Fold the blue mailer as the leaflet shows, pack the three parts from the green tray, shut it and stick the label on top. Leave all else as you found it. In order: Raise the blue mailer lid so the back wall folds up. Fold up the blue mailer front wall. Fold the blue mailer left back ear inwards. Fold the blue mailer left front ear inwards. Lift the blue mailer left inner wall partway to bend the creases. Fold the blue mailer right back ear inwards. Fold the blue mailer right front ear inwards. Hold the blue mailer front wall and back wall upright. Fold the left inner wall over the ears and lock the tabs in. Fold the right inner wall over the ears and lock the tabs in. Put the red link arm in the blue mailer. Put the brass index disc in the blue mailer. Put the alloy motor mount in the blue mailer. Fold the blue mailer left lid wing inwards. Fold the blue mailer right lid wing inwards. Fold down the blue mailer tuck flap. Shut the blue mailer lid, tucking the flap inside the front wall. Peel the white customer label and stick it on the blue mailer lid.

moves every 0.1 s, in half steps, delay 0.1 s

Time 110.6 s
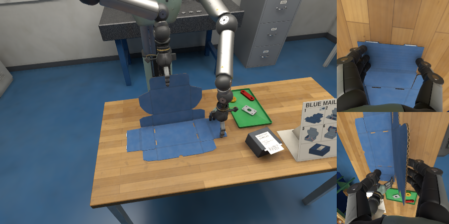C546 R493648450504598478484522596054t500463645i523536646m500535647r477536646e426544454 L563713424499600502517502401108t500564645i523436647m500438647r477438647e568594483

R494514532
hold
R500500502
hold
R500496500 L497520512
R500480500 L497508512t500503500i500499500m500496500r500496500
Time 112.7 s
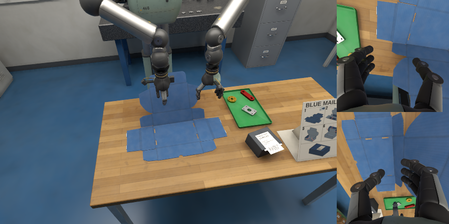C546 R487664430498600505483495598035t500473645i523526646m500526646r477526646e428553452 L547668442500600500402500480088t500556646i523448647m500450647r477449647e587553489

R481568488512498501500t500500501i500500501m500499500r500499500 Lt500497500i500505500r500503500
R487548492508500501500t500499500r500499500 Lt500503500i500500499m500500499r500500499
R490526497504500500500 L498498504500500500500t500501500i500501500m500501500r500501500
Rt500499500 L498498504t500498500
Lt500487499i500507500m500506500r500506500
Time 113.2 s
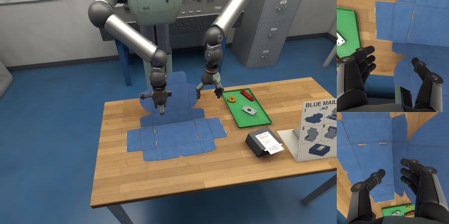C546 R484678428497599514482486597034t500473645i523526647m500525646r477525646e432565452 L547668442500600500402500482085t500554646i523452646m500451647r477452647e587553489

Lt500498499i500501500m500501500r500501500
Lt500496500i500501500m500501500r500501500
Lt500503500i500497500m500498500r500497500
Lr500498500
L498500502
R498496504
Lm500499500
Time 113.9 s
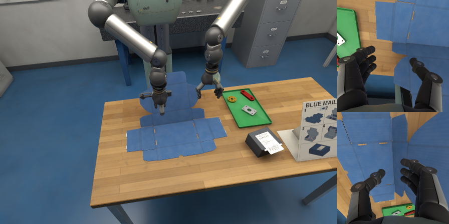C546 R484678428497599514482486597034t500473645i523526647m500525646r477525646e432565452 L547668442500600500402500482079t500549645i523453647m500453647r477453647e587553489

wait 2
Rt500497501i500504501m500503501r500504501
Rt500486504i500521503m500514503r500519504
Rt500472505i500546499m500531504r500547500
Rt500460501i500558490m500538501r500560491
Rt500464497i500549485m500536497r500553483
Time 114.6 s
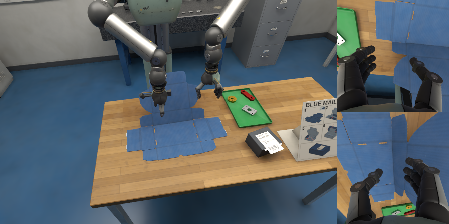C546 R484678428497599514482486597058t500462648i523546650m500538650r477544650e432565452 L547668442500600500402500482080t500549645i523453647m500452647r477452647e587553489

Ri500535482r500534482
Rt500485496i500518489r500517488
Ri500510492r500510492
Rt500496498i500505496r500505496
B502500500
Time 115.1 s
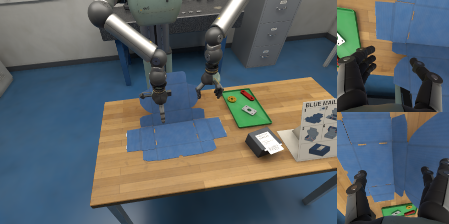C546 R484678428497599514482486597126t500426646i523600632m500574647r477600631e432565452 L547668442500600500402500482080t500550645i523453647m500452647r477452647e587553489

B508500500
Rt500499500 B517501499
B526501498
B533501498
L500502496 B539502498
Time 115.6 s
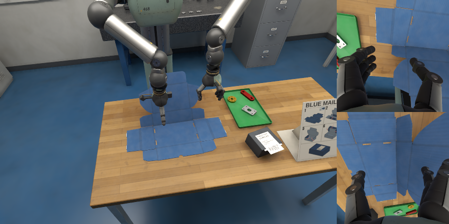C546 R484677424497599513482486597126t500424645i523603629m500574647r477603629e434565446 L548667438500600499402500482080t500550645i523453647m500452647r477452647e588553482

B543502498
B545502497
B547502497
R498498504 B545502498
B541502498
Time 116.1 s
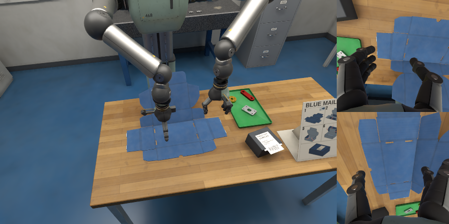C546 R489678398497599514483486598126t500424645i523603629m500574647r477603629e437565423 L552668411500600500401500483080t500550645i523453647m500452647r477452647e592553458

B537502498
B531501498
B523501499
B515501499
hold
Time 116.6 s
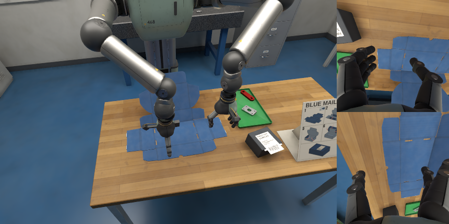C546 R492678380497599514484486598126t500424645i523603629m500574647r477603629e440565404 L555668393500600500401500484080t500550645i523453647m500452647r477452647e596553439

hold
hold
hold
hold
hold
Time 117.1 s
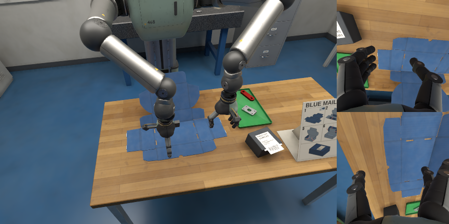C546 R492678379498599513484486598126t500424645i523603629m500574647r477603629e441565403 L556668391500600500401500484080t500550645i523453647m500452647r477452647e596553438

hold
hold
hold
R498498504 L498498504
R498508502e506514501 L498508502e494512495
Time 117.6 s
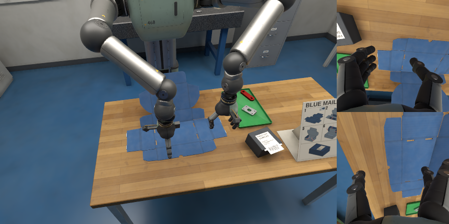C546 R492678378498599514484486598126t500424645i523603629m500574647r477603629e441565403 L556668390500600500401500484080t500550645i523453647m500452647r477452647e596553437

R498524502e506530501 L498524502e494528495
R498540502e508542501 L500538502e494542495
R500546502e508548501 L500546500e494548495
R500544502e506548501 L498544502e496548496
R498534502e504540500 L498534504e496540498
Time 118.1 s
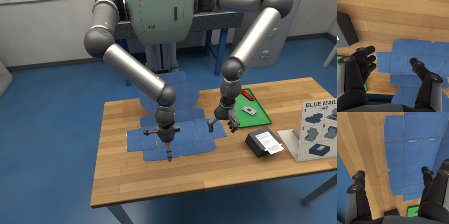C546 R492687378498599514484486598126t500424645i523603629m500574647r477603629e441573403 L556676390500600500401500484080t500550645i523453647m500452647r477452647e596561437

R498526504e502534500 L498526504e498534500
R498512504e502522500 L498512504e498522500
hold
hold
L500500502
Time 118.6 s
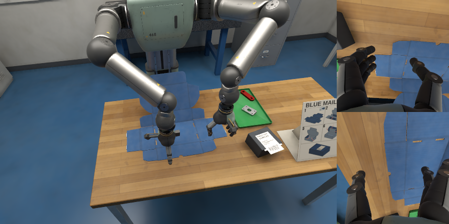C546 R492692378498599514484486598126t500424645i523603629m500574647r477603629e441579403 L555682391500600500401500484080t500550645i523453647m500452647r477452647e596567437

hold
Rt500501500m500499500 L498500502
R498512502t500505500m500495500 L485502512
R498526502t500508500m500492500 L469508525
R498532502t500510500m500490500 L451514539
R496532502t500510499m500490499 L436518549
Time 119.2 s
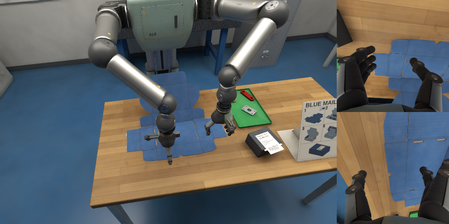C546 R492696378498599514484486598122t500429645i523603629m500569647r477603629e442582403 L553683393500600500401500484080t500550645i523453647m500452647r477452647e596568437

R496522504t500509499m500490499 L430518552
Rt500508499m500490499 L427520554
Rt500506500m500490500 L427520556
Rt500506500m500489500 L429520554
Rt500507500m500489497 L431520555
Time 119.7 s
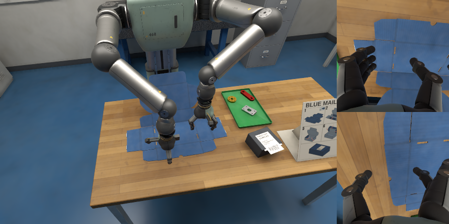C546 R492700378498599514484486598096t500441645i523603629m500555646r477603629e443585403 L536688406500600500401500484080t500550645i523453647m500452647r477452647e589573432

Rt500508500m500488493 L429520554
Rt500509500m500489489 L438516545e452516478
Rt500509499m500489487 L454512537
Rt500509496m500490491 L473506521
Rt500509493m500491495 L491502509
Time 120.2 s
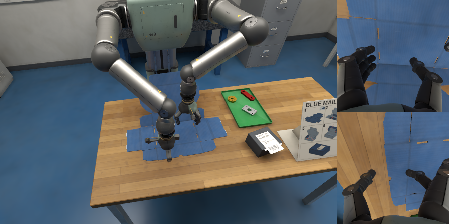C546 R492700378498599514484486598066t500451645i523603629m500534636r477603629e443585403 L518694420500600500401500484080t500550645i523453647m500452647r477452647e577578426

R500500502t500509489m500497498
Rt500509487m500497499
Rt500510490
Rt500509494
Rt500502502m500497499
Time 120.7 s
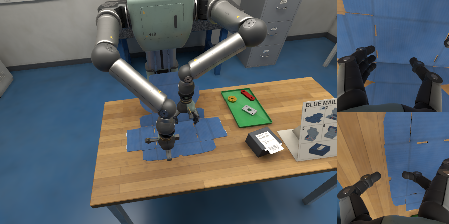C546 R492701378498599514484486598043t500466631i523603629m500527631r477603629e443585403 L517694421500600500401500484080t500550645i523453647m500452647r477452647e576579426

Rt500502503i500498502m500488495r500498502
Rt500496501i500499500m500499500r500499500
R500502502t500500498m500502501 L500504502
R498510502t500503497i500501499m500505502r500501499 L498520502500500498500
R498522502t500510496i500501499m500492497r500501499 L496538502
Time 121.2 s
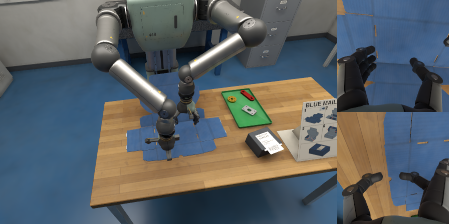C546 R492701378498599514484486598036t500469630i523600632m500522629r477600632e443585403 L517695421500600500401500484080t500550645i523453647m500452647r477452647e576579426

R496532502t500503500i500504496m500502501r500504496 L494556501500502496500
R496538502 L496562500
R496542502e507546509 L496552500500500496500
R496538502t500499500 L496536502
R494530503500502500500m500501500 L498528504
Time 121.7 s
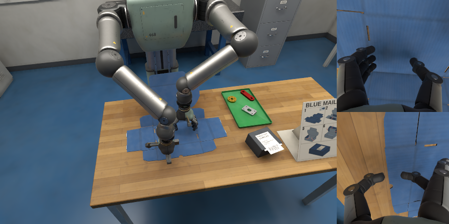C546 R491710378498599514484486598034t500473629i523599633m500525631r477599633e445593404 L515709420503600501401503484080t500550645i523453647m500452647r477452647e570589425

R498524502i500504496r500504496 L500522502
R500524504 L502518502
R500520502 L502520502
R500510500
Rt500499502i500504496r500504496
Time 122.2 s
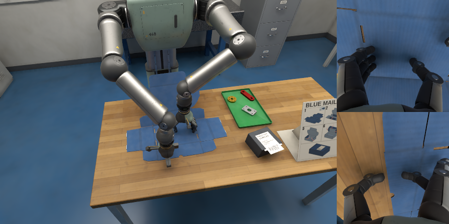C546 R490717378498599514485486598034t500474627i523598633m500526631r477598633e446599406 L515712421501600500401501484078t500548644i523453647m500452647r477452647e570592425

Rt500498503 Lt500502501
Lt500503501
R497506508t500497504
R496506518i500504496r500504496 Lt500504501
R495506526t500497504
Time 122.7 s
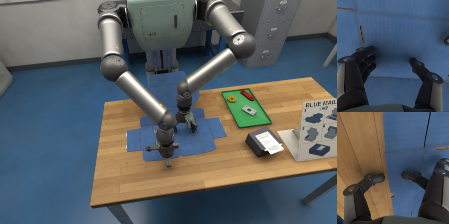C546 R490717378498599513485487598034t500474627i523598633m500526631r477598633e446599406 L515712421501600501401501484079t500548644i523453647m500452647r477452646e570592425

R495506530t500497504
R493508525i500506494r500507494 Lt500504501
R494510521 Lt500505501
R494508519t500501502r500504496
R494502517t500503502i500504496 Lr500499500
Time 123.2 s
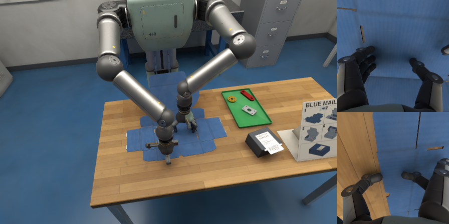C546 R490716381498599512484488598040t500468630i523599632m500526631r477603629e442598405 L515712421501600501401501484079t500548645i523453647m500452647r477452647e570592425

R494496515504500500500t500505501 Lt500505501
R494490515498500500500t500508500r500504497
R494482517490500499500t500510499r500504496 Lt500506501
R496474522480500498500t500512497 Li500499500
R495472526472500495500t500514495i500504496r500501499
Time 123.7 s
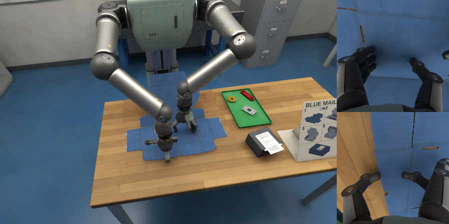C546 R489713383499600505485494599043t500465634i523598633m500526631r477602630e438595404 L515712421500600501401500485079t500549645i523453647m500452647r477453646e571592425

R494472532466500494500t500515494 Lt500506501
R497478524474498495500t500513494 Lt500506501m500499500
R503486490498500498500t500501498
R506500468518500502500t500496500i500504496
R506510462524500505500 L502518500r500498501
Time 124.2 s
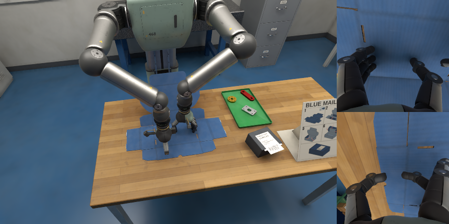C546 R489708385502599490484511598031t500477628i523598633m500526631r477603629e430590403 L515712421500600500401500485079t500550645i523452647m500453647r477452646e571592425

R506518466524500505500
R505522474524500505500 Lm500498500
R502524480520500502500i500504496 Lt500505500m500499500
R501524494514500502500
R497520510510500501500i500506494 Lr500497500
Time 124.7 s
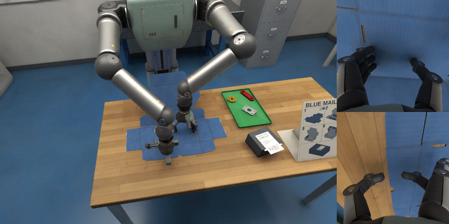C546 R490714378498599511485489598035t500473629i523598633m500526631r477603629e442596405 L515712421500600501401500485081t500550645i523452647m500451647r477453647e571592425

R495510526 Lm500501500
R492498531
R493486529i500504496
R495476524
R495466524e485468492 Lr500496500
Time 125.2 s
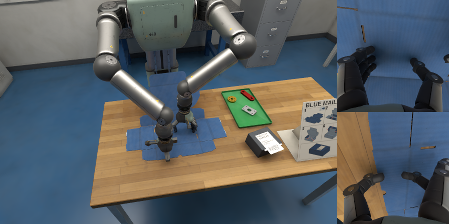C546 R489714384498599514484486598035t500473629i523599632m500526631r477603629e440597404 L515712421500600501401501485080t500550645i523452647m500452647r477453647e571592425

R495464526e483466494
R495464530e481476494
R492468533i500504496e474480497
R492472537e476484497 Lt500504500
R491478541
